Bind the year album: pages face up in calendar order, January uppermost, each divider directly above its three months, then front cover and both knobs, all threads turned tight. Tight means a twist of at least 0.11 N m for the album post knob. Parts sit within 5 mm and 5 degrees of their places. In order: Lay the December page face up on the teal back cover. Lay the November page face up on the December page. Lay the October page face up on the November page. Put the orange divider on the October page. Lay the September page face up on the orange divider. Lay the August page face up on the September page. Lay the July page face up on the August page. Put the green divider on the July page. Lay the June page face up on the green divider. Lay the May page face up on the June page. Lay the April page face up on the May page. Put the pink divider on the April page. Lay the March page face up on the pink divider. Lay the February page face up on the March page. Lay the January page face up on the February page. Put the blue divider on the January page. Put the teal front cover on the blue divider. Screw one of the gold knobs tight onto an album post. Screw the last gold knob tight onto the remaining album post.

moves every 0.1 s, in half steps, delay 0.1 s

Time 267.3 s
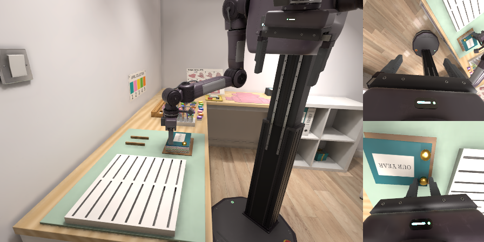C521 R493604443500600500524500403028e572533487 L559516355506598517440490579110e625431323

R502500500500386500500
R500498502500386500500
R500498502500386500500
R502500501500386500500
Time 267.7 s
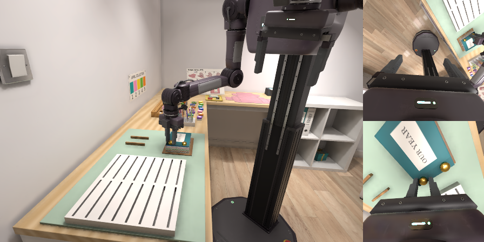C521 R493604443500600500590500456028e567533489 L559516355506598517440490579110e625431323

R502500501500386500500
R502500501500386500500
R500498502500386500500
R500498500500386500500
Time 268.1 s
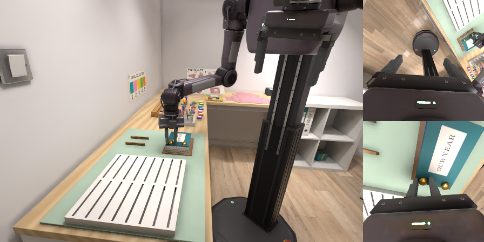C521 R493605443500600500591500541028e559533494 L559516355506598517440490579110e625431323

R502498500500386500500
R500498502500386500500
R500500502501386498500
R502500501501386498500
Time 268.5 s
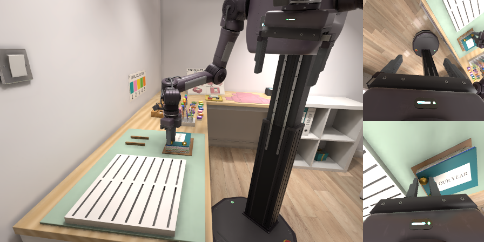C521 R493604443499600500527500596028e544529501 L559516355506598517440490579110e625431323

R502498501500388500500e443472528
R500498502498388500500
R502498500500386500500e451472518
R500498500500386500472
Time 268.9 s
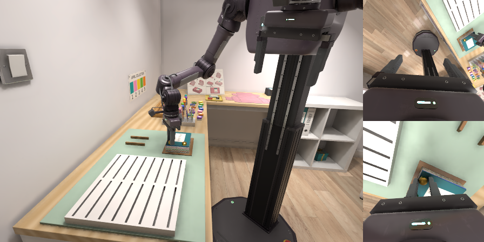C521 R493605443499600500444499583028e533522507 L559516355506598517440490579110e625431323

R502498500500416498500
R502498501500462500500
hold
hold
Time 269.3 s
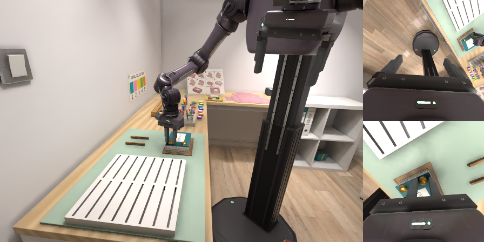C521 R493605443499600500411499546023e528519509 L559516355506598517440490579110e625431323

hold
hold
R500498502500532500500e514512491
R500498500498578500500
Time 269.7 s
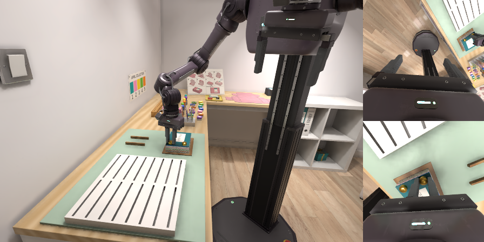C521 R493605443500600500416499554022e530520508 L559516355506598517440490579110e625431323

R502498500498608500500
R502498500500616500500e547532473
R500498500500616500500
R500498500498616500500e554530467
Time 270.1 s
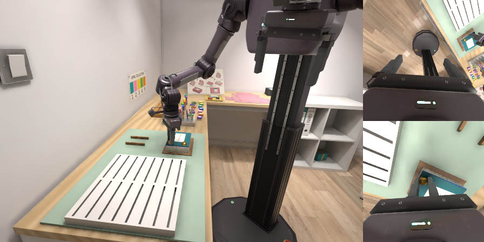C521 R493605443500600501485499599022e540526504 L559516355506598517440490579110e625431323

R500498502498616500500
R500498502500616500500
R500498502500616500500e560520459
R500498502500614500500
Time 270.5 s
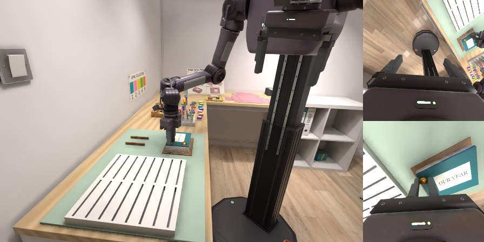C521 R493605443500600500567500574022e553532496 L559516355506598517440490579110e625431323

R500498502500614500500
R502498501500616500500
R502498501500616500500
R502498501500614500500
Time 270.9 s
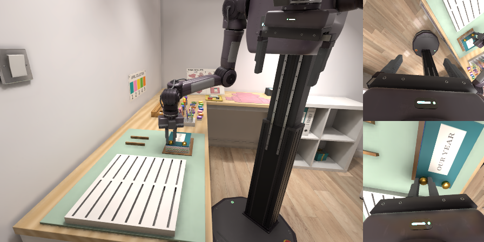C521 R493605443500600500600500495022e564533490 L559516355506598517440490579110e625431323

R502498501500614500500
R502498501500616500500
R502498501500616500500
R502498500500614500500
